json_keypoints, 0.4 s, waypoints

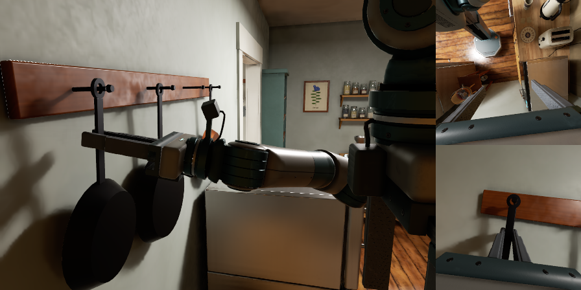R 894 195 1777, 98 12 17, 12 -99 0, 20. L 474 372 1651, 0 0 -100, 0 100 0, 128. Camera 563 617 1857, 25 -95 -19, -97 -25 -2
{"right": {"points": [776.7, 180.7, 1756.1, 891.7, 214.7, 1776.6, 896.5, 175.1, 1776.6]}, "left": {"points": [473.6, 372.0, 1771.4, 473.5, 445.8, 1651.3, 473.5, 297.8, 1651.5]}}

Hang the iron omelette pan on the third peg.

{"right": {"points": [710.8, 171.7, 1756.3, 826.7, 195.9, 1778.1, 829.2, 176.0, 1778.2]}, "left": {"points": [472.7, 372.2, 1771.4, 472.7, 446.2, 1651.4, 472.8, 298.2, 1651.4]}}
